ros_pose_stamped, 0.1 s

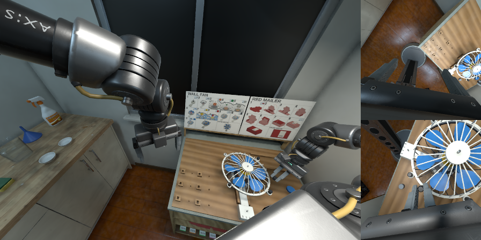R 218 -577 1042, -2 37 -93, 100 5 0, 14. L 382 -62 1302, 0 0 -100, 0 -100 0, 110. Base. Head -22 39. Camera 130 -33 1637, 72 -29 -63, -37 -93 0
right_pose: {position: {x: 0.2180, y: -0.5766, z: 1.0422}, orientation: {x: -0.675, y: -0.713, z: -0.129, w: 0.139}}
right_gripper: {position: 0.0138}
left_pose: {position: {x: 0.3816, y: -0.0616, z: 1.3023}, orientation: {x: -1.000, y: 0.000, z: 0.000, w: 0.000}}
left_gripper: {position: 0.1100}
base: {forward: 0.0000, left: 0.0000, turn_left: 0.000}
head: {pan: -0.381, tilt: 0.680}

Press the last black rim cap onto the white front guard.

right_pose: {position: {x: 0.2753, y: -0.5508, z: 1.0490}, orientation: {x: -0.796, y: -0.574, z: -0.153, w: 0.112}}
right_gripper: {position: 0.0000}
left_pose: {position: {x: 0.3819, y: -0.0613, z: 1.3022}, orientation: {x: -1.000, y: 0.000, z: 0.000, w: 0.000}}
base: {forward: 0.0001, left: 0.0000, turn_left: 0.000}
